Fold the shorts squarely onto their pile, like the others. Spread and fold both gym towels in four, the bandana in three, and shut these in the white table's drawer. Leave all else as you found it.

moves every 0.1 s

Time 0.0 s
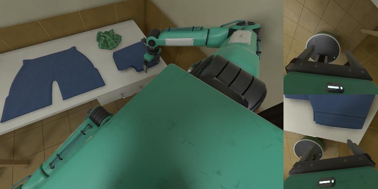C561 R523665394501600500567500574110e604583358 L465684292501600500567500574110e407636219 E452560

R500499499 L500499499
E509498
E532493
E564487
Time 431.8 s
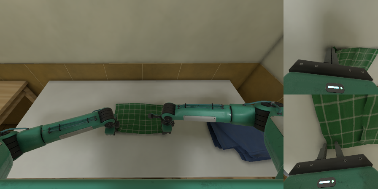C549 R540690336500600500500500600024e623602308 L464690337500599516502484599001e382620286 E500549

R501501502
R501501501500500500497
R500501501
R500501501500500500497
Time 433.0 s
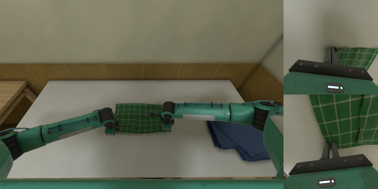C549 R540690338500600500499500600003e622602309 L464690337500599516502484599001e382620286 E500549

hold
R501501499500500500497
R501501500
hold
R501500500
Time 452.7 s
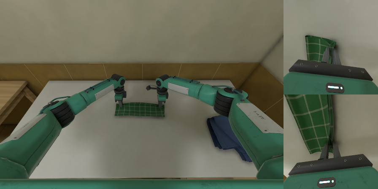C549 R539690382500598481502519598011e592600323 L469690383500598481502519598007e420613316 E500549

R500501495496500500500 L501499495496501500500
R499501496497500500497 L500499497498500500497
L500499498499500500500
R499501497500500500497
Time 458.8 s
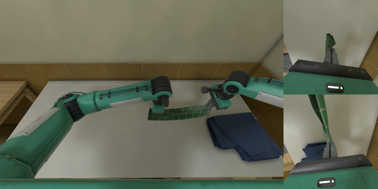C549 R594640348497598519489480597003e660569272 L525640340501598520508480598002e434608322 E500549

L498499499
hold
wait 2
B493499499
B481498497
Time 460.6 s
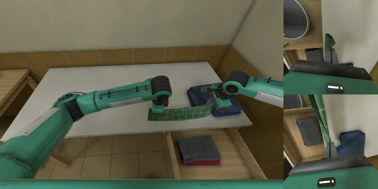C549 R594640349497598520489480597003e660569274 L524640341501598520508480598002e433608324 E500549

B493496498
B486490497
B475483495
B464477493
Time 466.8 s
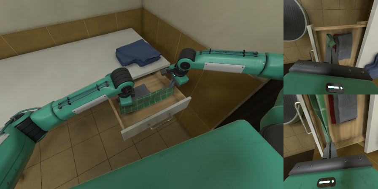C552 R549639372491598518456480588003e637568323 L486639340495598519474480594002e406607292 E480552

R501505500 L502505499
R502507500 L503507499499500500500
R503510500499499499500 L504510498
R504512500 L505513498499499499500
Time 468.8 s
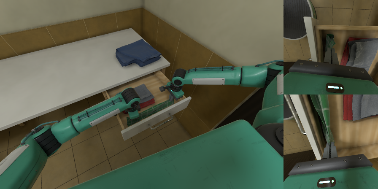C552 R554674372498600504452495587003e629580329 L492674338498600505465495594002e414622285 E480552

R492509513496500498500 L492510513496496498500
R492510512497500498500 L492511512496496498500
R493511511497500498500e480506514 L492511511497496499500
R493512510497500498500 L493512510497497499500
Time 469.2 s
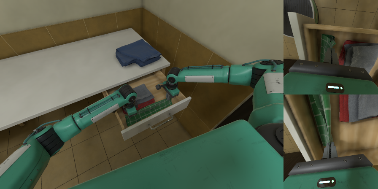C552 R551679378501600498452502588003e621583334 L489679344501600498459502591002e416622285 E480552

R494512510497500498500 L494513510497497498500
R494513509497500498500 L494513509497497498500
R494513509497500498500 L495513508496498498500
R495513508497500498500 L495513508497498498500
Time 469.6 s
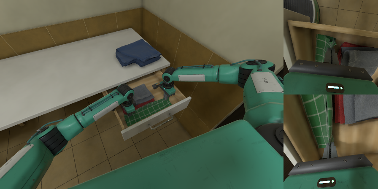C552 R548685382504600493452508587003e613586338 L487685348504600493456508589002e419623286 E480552

R496512506497500498500 L495513507498498499500
R496511505498500498500 L496511505498499499500
R497509504499500499500 L498508503498500499500
R498506502499500499500 L498507502498499499500
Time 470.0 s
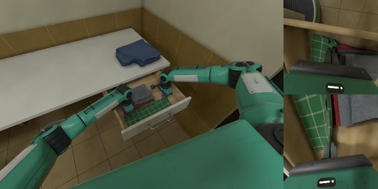C552 R547691385506599489452512587003e607590340 L485691351506599489455512588002e422623286 E480552

R499504501499500499500 L498504501
R499502500 L498502500
R499500499 L499500500
Le501496503
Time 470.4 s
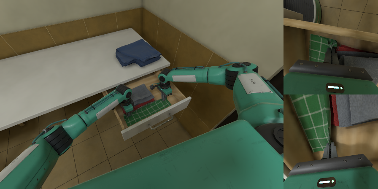C552 R547692386507599488452514587003e606591341 L485692352506599488454514588002e423624286 E480552

hold
hold
hold
R500499497 L501500497
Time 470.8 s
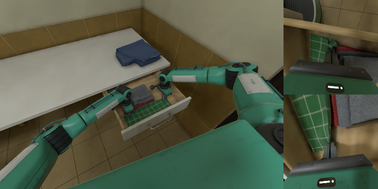C552 R547693385507599488452514587003e606591341 L485692352506599488454513588002e423623287 E480552

R502500495 L502500495
R503500494 L502500494
R502500495 L502500495
R501499497
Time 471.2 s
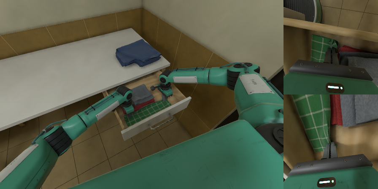C552 R547693384507599488452514587003e607591340 L486693350506599488454513588002e423624286 E480552

L500499498
R500499499
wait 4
R500499500
hold
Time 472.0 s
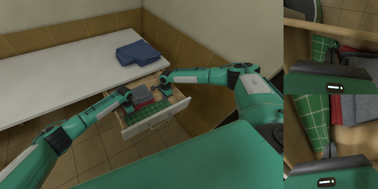C552 R548693384507599488452514587003e607591340 L486693350506599488454513588002e423624286 E480552

R500499499
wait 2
R500497499500500500519 L499497499500500500520
R500495499501500501500 L499495499501500500500
R499494499502500501500 L499494500502501501500
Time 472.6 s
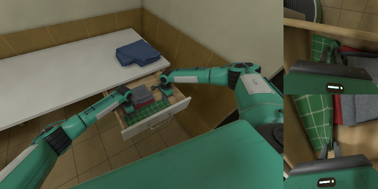C552 R548692384506599489452513587022e608591340 L486692350506599489454513588022e422624286 E480552

R499494499502500501500 L500495499502501501500
R499494500 L500495499
R499495500501500501500 L499495499501500500500
R499496499
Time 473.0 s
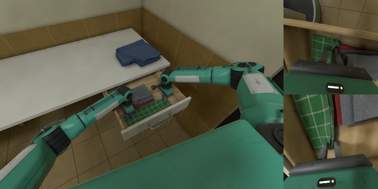C552 R548690384505599491452510587022e609590339 L486690350505599491454511588022e421623286 E480552

hold
hold
hold
hold
R499486499502500501500 L499486499503501501500
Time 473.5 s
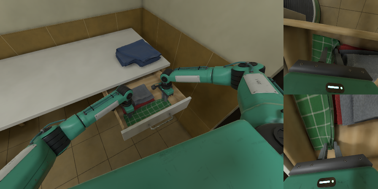C552 R548690384505599491452510587022e610590339 L486689350505599491455510589022e421623286 E480552

R499473499504500502500 L499472500504502502500
R500468499505500502500e514483497 L499468500505502503500
R499470499505500502500 L499470498505503502500e491489506
R498471498505500503500 L497471498504504502500e489488506
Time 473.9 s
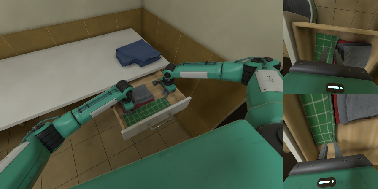C552 R547676384501600499452502588022e616583338 L485676350501600499458502591022e417620287 E480552

R497472496505500503500 L495471498504504502500e489489505
R497472494505500502500 L493471496504504501500e488490502
R496472492505500502500 L491471494504505501500e486490501
R495473490505500503500 L489472493504505502500e485490500
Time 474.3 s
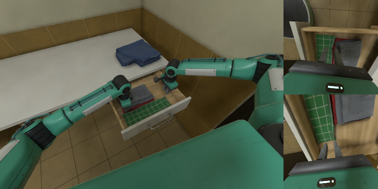C552 R546664382497600507452493587022e623578334 L482663349499600505465495593022e410615288 E480552

R495474489505500503500 L487472492504505502500e484490499
R494475487505500503500 L486472491504505501500e482489498
R493476485505500503500 L484473490504505502500
R492476484505500503500 L482474490504505502500
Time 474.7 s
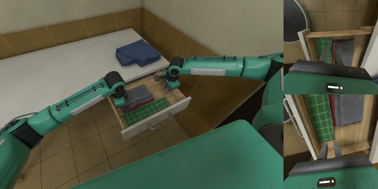C552 R543654376492599515453483586022e628574331 L476652345497599512472488595022e402610287 E480552

R492478484504500502500 L483476490504504501500
R496487490502500501500 L489485493502502501500
R498495496
L500500499500500500500
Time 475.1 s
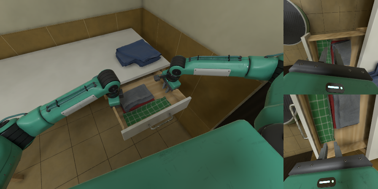C552 R542649373491598517453480586022e631572329 L472647343496599515475485596022e397608286 E480552

hold
R499499498500500500510 L499499499500500500538
R499499496501500500500 L498498498
R500499493 L498498497500501500500
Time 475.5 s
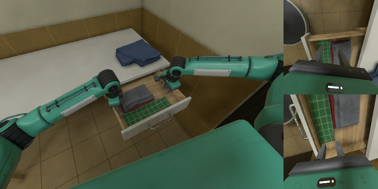C552 R542650372490598518453480586032e631572329 L472647343496599515475485596060e397608285 E480552

R500499489502500501500 L497498496
R500499485503500502500 L495498495501502500500
R500499479504500502500 L494497493501503500500
R499499475505500503500 L492496492500503500500
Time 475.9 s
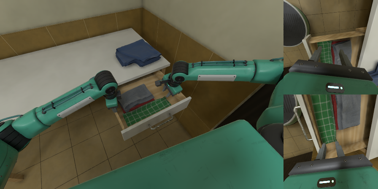C552 R542650365488597523453474585032e634573326 L470646341497599515479484596060e394608284 E480552

R500499473506500503500 L491495491500504500500
R500500472506500503500 L490494490501504500500e488495494
R500501472506500503500 L490494489501504500500e487494494
R500501473506500503500 L490494489500504500500
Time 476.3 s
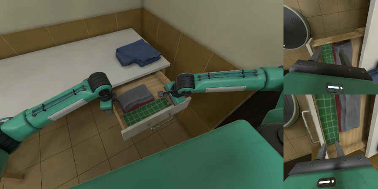C552 R542650353483593532455464582032e639573320 L466644337498599516485483597060e389606281 E480552

R500501474506500503500 L489494489500504500500
R500501475506500503500 L489494489500504500500
R501502476506500504500 L489495489500504500500
R501502477506500504500 L489495489501505500500
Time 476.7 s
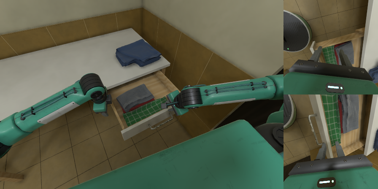C552 R543651343478589540457454578032e643574315 L461641333499599517491483598060e384605277 E480552

R501504478506500503500 L488494488501505500500
R501507479507500504500 L487493487500505500500
R501511479508500504500 L487493487500505500500
R501515479508500504500 L488493487501505500500
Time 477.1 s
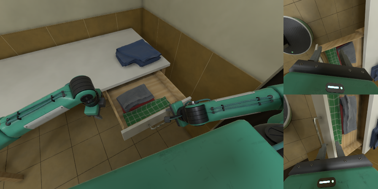C552 R543655334473583550460444572032e645577311 L456639328500598518499482598060e378603272 E480552

R501520480508500504500e499513498 L487493487501505500500
R501523482508500504500e496515500 L487494487500505500500
R500524485508500504500 L486494486500505500500
R500524488507500504500 L486493486500505500500
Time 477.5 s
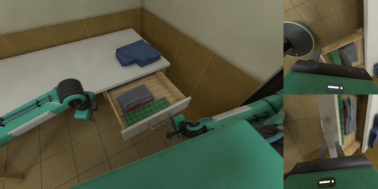C552 R544666327468574559464433565032e644584310 L450636322502598519507481598060e372601266 E480552

R499524493507500504500 L487493486501505500500
R499524499507500504500 L488493487501505500500e486491486
R497524504506500503500 L488494487500505500500
R495524508505500502500 L488494488500505500500
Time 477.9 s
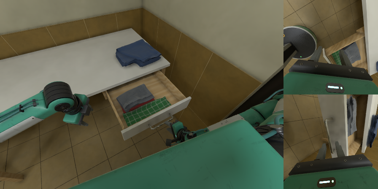C552 R543677327464567566468425558032e641593310 L445633317503598519514481597060e366598260 E480552

R493522511503500502500 L490495490501504500500
R492520513502500501500 L492496492500503500500
R492517513 L495497494500502500500
R493514513e489508509 L497498496
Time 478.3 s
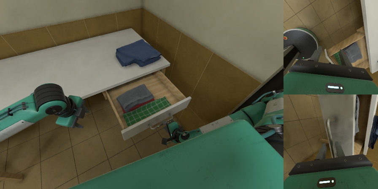C552 R539686333463564567469423556032e636599312 L442632314504598520518480596060e362596255 E480552

R493510512e490505509 L498498497500501500500
R494507510e492504507
R496504506 L499499499
R498502503
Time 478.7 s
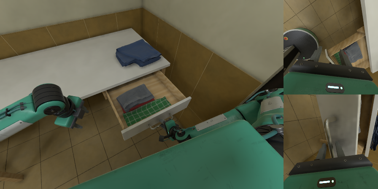C552 R537689337463564567469424556032e633601315 L441632314504598519519480596060e362596254 E480552

hold
R500500500
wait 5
L501499499
hold
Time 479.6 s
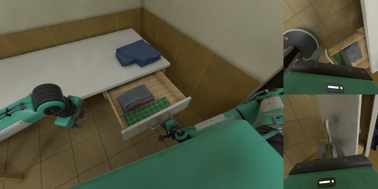C552 R537689338463564567469424556032e633601315 L441632314504598519519480596060e362596254 E480552

hold
hold
R500499499500500500468
hold
hold
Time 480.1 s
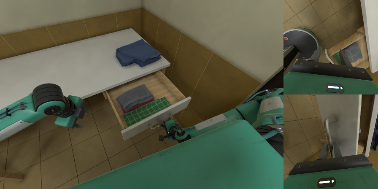C552 R537689338463564567469423556011e633601315 L442632314504598520519480596060e362596254 E480552

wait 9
R500500499
R499500501
R497500504
R496500507
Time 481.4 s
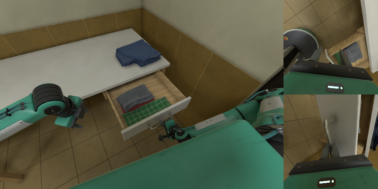C552 R537689338463564567468424556012e632601316 L441632314504598520519480596060e362596255 E480552

R493500512
R490500518
R488500522
R487500524
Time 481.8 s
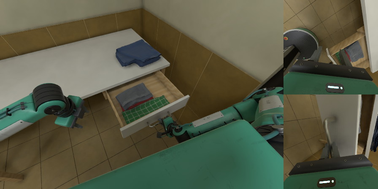C552 R535689343464565567468424557012e631602318 L441632314504598520519480596060e362596255 E480552

R486500525
R486500525
R486500525e488501512
R485500526
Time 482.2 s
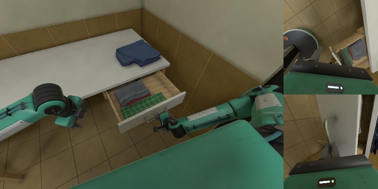C552 R530689351464565566468424557012e627602322 L441632314504598520519480596060e362596255 E480552

R485500527
R486500526
R486500525
R486500526
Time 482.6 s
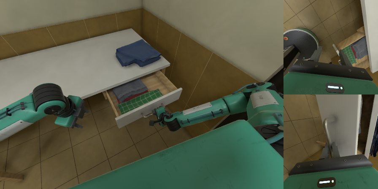C552 R526689359464566566468424557012e623602325 L441632314504598520519480596060e362596255 E480552

R486500526
R486500526
R486500526e485501511
R486500526e485501511
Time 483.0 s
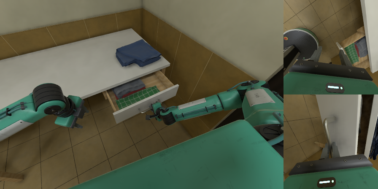C552 R521689368464565566468424557012e618602329 L441632314504598520519480596060e362596255 E480552

R486500526e486502510
R486500525e486502509
R487500525e485502509
R486500526e485502509
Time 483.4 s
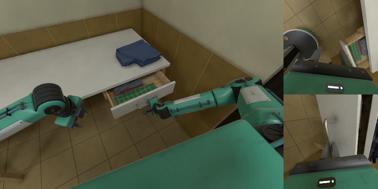C552 R516689376464565566468424557012e614602332 L441632314504598520519480596060e362596255 E480552

R486500526e485502509
R486500526e484502509
R486500526e484502508
R487500525e484502508
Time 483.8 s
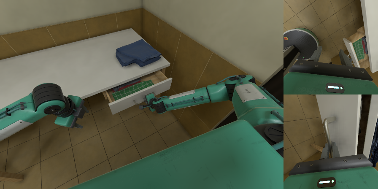C552 R511689385464565566468424557012e608602336 L441631314504598520519480596060e362596255 E480552

R487500525e484502508
R487500526e483502508
R487500526e482502508
R487500525e482502507
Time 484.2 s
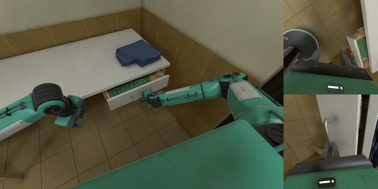C552 R507689393463565566468424557012e603602339 L441631314504598520519480596060e362596255 E480552

R487500525e482502507
R487500525e481502507
R487500526e481502507
R487500526e480502507
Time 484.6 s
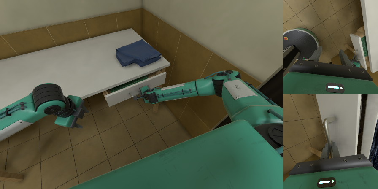C552 R502689401463565566468424557012e596601342 L441632314504598520519480596060e362596255 E480552

R488500524e481502506
R489500522e482502505
R490500520e483502504
R491500519e484502504
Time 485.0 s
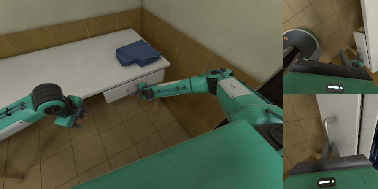C552 R498689409463565566468424557012e590601344 L441632314504598520519480596060e362596255 E480552

R492500516
R494500513
R495500511
hold
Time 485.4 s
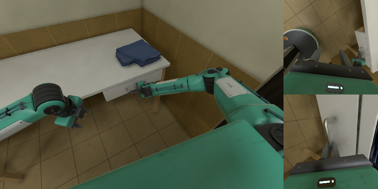C552 R496689412463565566468424557012e587601345 L441631314504598520519480596060e362596255 E480552

hold
R498500507
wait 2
R497500507
R497500508
R496500509
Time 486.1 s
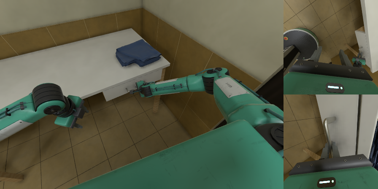C552 R496689412463565566468424557012e587601345 L441631314504598520519480596060e362596255 E480552

R496500510
hold
hold
R499500505
R501500501
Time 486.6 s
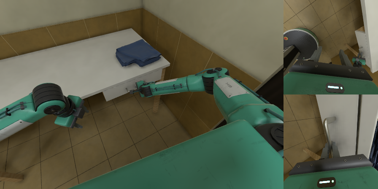C552 R496689412463565566468424557012e587601345 L441631314504598520519480596060e362596255 E480552

R501500500
hold
hold
R500500501501501501518
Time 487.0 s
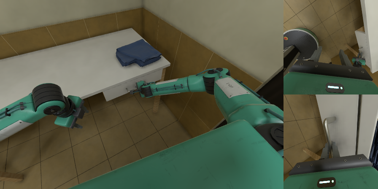C552 R497689412463565567468424557012e588601344 L442631314504598520519480596060e362596254 E480552

hold
hold
hold
hold
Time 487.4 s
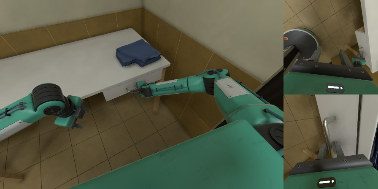C552 R497689412463564567469423556030e588602344 L442631314504598519519480596060e362595254 E480552

hold
hold
hold
R506490489
R511481479
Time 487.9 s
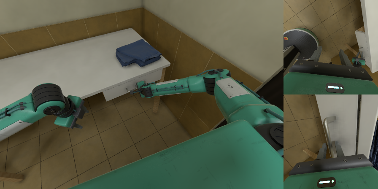C552 R498687410463564567469423556030e591601343 L442631313504598519519480596060e362595254 E480552

R513477477500500499500
R511479479499500499500
R506487487e509489501
hold
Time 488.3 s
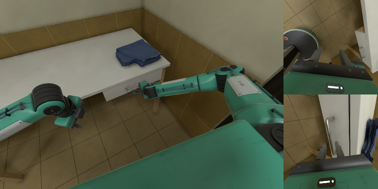C552 R502679402464565567469424557030e599596343 L442631314504598520519480596060e362596254 E480552

R500499499
hold
R501497498500499500540
R505489490498499499540
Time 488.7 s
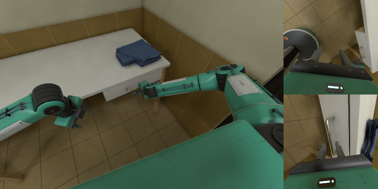C552 R502679402464565566468424557042e599595343 L442632314504598519519480596060e362596254 E480552

R510481482496500498538
R511476479496500498500
R511476478496500497500
R511476479495500497500
